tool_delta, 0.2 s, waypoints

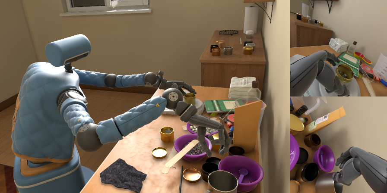R 184 531 655, 10 87 -48, 99 -16 -7, 22, tips 17 27 123, 25 66 124, 6 66 124, -13 40 67. L 176 596 1205, 53 55 -64, -77 1 -64, 83, tips 17 3 124, 28 -96 125, 6 -96 125, -13 -41 66. Camera 667, -4 43 90, 100 9 0

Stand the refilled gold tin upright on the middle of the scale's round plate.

R500500500500500500499t500500500i500500500m500500500r500500500 L506500434500500500501t500500500i500500500m500500500r500500500
